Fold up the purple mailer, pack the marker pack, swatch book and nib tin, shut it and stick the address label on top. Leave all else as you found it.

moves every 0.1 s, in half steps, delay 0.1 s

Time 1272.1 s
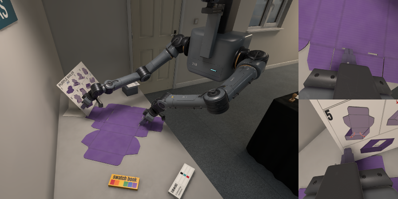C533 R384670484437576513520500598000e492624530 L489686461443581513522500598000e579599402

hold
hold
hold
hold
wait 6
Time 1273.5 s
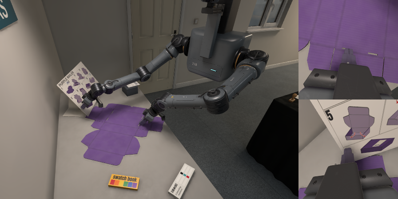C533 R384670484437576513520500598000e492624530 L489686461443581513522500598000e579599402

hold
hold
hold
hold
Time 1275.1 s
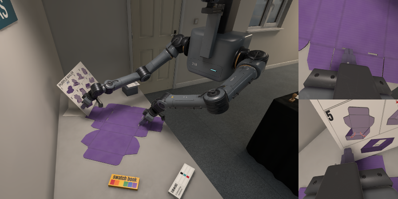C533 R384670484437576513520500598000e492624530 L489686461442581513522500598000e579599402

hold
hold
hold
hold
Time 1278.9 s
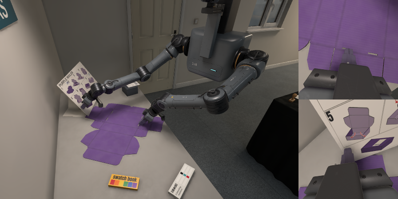C533 R384670484437576513520500598000e492624530 L488686461442580513522500598000e579599402

hold
hold
hold
hold
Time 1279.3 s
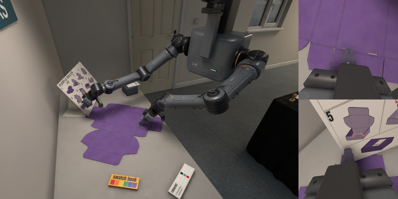C533 R384670484437576513520500598000e492624530 L488686461442580513522500598000e579599402

hold
hold
hold
hold
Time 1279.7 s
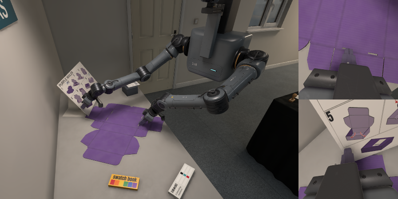C533 R384670484437576513520500598000e492624530 L488686461442580513522500598000e579599402

hold
hold
L515524499
L512518498
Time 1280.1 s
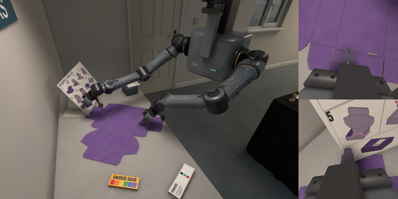C533 R384670484437576513520500598000e492624530 L488686461442580513522500598000e579599402

L512512498
L511506499
L510498497
L504490498
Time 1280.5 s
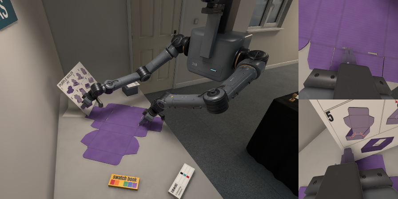C533 R384670484437576513520500598000e492624530 L489686461443581513522500598000e578599403

L489490501499498494500
L477496503497496490500e471488531
L471500504499494489500e468490537
L472500503499494489500
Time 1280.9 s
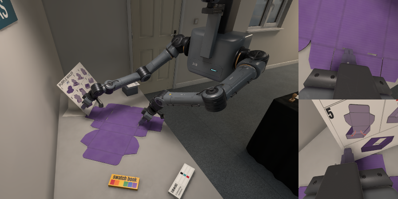C533 R384671484437576513520500598000e492624530 L487685461447584511520500598000e575597405

L485500501
hold
hold
hold
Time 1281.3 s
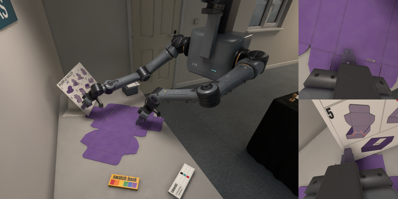C533 R384671484437577513520500598000e492625530 L483685461451587509518499598000e572597410

hold
hold
hold
hold
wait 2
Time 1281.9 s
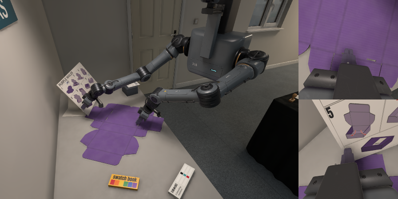C533 R384671484437577513520500598000e492625530 L483685461451587509518500598000e572597410

hold
hold
hold
hold
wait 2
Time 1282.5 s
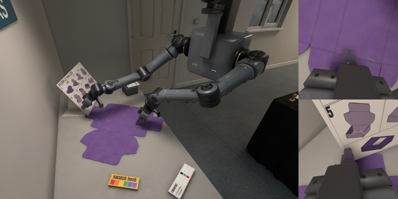C533 R384671484437577513520500598000e492625530 L483685461451587509518500598000e572597410

hold
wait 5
L496504500500504500500
L489508501500506500500
L494510501499506498500
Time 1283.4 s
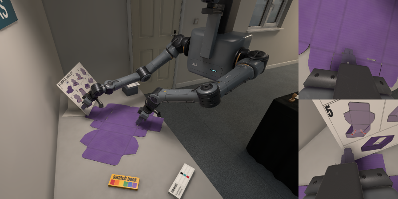C533 R384671484437577513520500598000e492624530 L483685461451587510519500598000e572597411

L498512501
L500512500500500500500
L501512502
L501514502
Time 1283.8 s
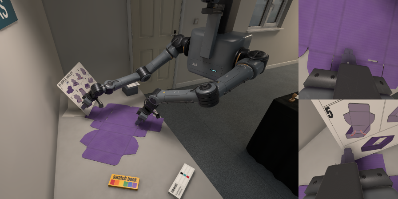C533 R384671484437577513520500598000e492624530 L482687461452587511521500598000e571598412

L503516501
hold
L503516501
hold
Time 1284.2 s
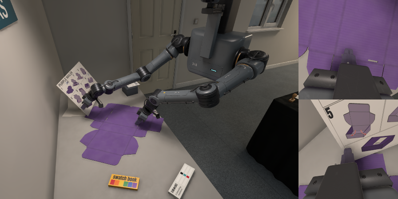C533 R384671483437577513520500598000e492624530 L482687461451586511521500598000e571598412

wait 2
R499502503
R498502501 L504516503
L503516505
hold
L504516507
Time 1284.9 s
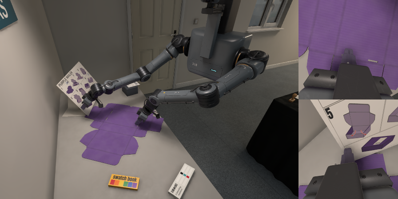C533 R384671484437577513520500598000e492624530 L482687461451586511521500598000e571598412

L505516509
hold
R499502503 L506516511
R496502502 L507516512
hold
L507518514
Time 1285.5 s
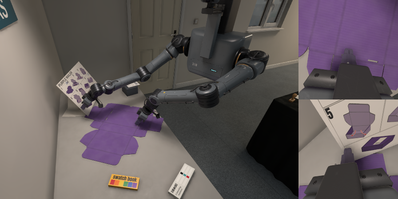C533 R384671483437577513520500598000e492624529 L482687461451586510521501598000e571598412

hold
L508516516
hold
L510516515
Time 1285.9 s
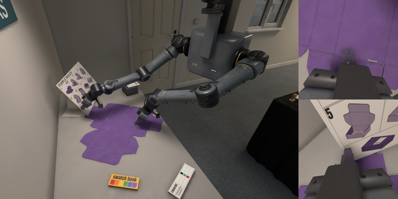C533 R384671483437577513520500598000e492624529 L481687462450586510521501598000e571598412

L510516515
R497502504
R496504505 L509516513
L511516512
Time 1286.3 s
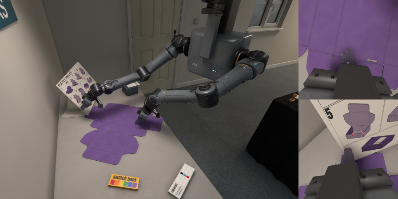C533 R383671483437577513520500598000e492624529 L482687463450586510521501598000e571598413

L511518512
L511516512
hold
L512516514
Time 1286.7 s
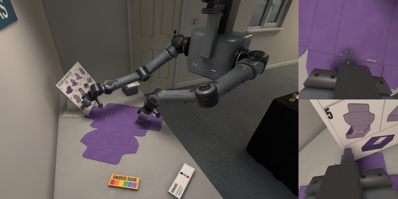C533 R383671483437577513520500598000e492624529 L482687464450586510521501598000e571599413

hold
L513516511
L513516511
L514516513
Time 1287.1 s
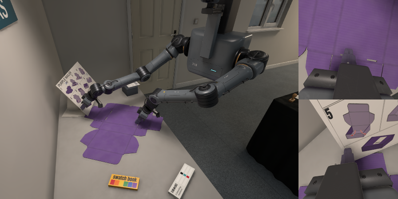C533 R383671483437577513520500598000e492624529 L482687464450586510521501598000e571599413

R495504503 L514516513
L514516513
L515516512
hold
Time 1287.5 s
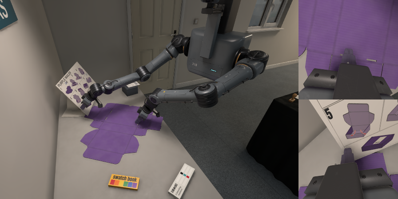C533 R383671483437577513520500598000e492624529 L482687465450586510521501598000e571599414

L516516509
L516516509
L515516512
R496504505
R493504504 L517516511
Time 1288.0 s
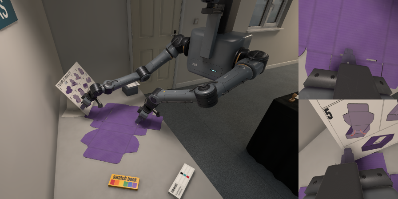C533 R383671483437577513520500598000e492624529 L482687466450586510521501598000e571599414

hold
L517516511
hold
L519516510
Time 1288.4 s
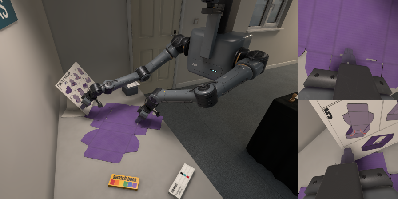C533 R383671483437577513520500598000e491623529 L482687467449586510521501598000e571599414

L519516510
hold
hold
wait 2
R499506507 L511514503
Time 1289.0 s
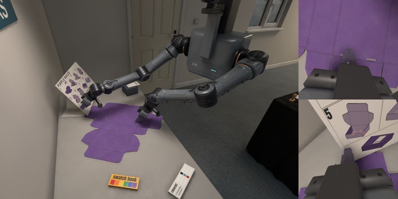C533 R383671484437577513520500598000e491623529 L482687467449585510520501598000e571600414

R502506512 L505512502
R507504512 L508512498
R508504507 L514512497e501496497
R512504501 L520512494
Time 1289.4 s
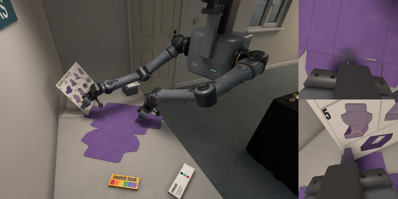C533 R383671485437577513519500598000e492625530 L482687467450586511521500598000e570599415

R516502496 L524512494
R516504496 L524512494
R512502498 L521512493
R512502498 L521512493
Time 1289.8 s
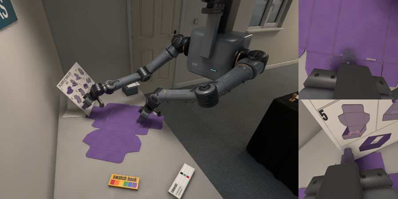C533 R386671484437577513519500598000e493626531 L484687467450586511521500598000e571599413

R515504499 L523512492
R514504497 L523512492
R512504498 L521512493
R513504500 L521512493
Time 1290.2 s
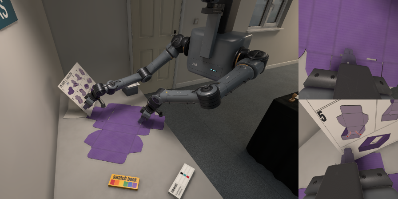C533 R388671484437577513520500598000e494627533 L487687466450586511521500598000e573599410

R515504499 L524512494
R515504499 L524512494
R512504498 L524512494
R512504498 L523512492
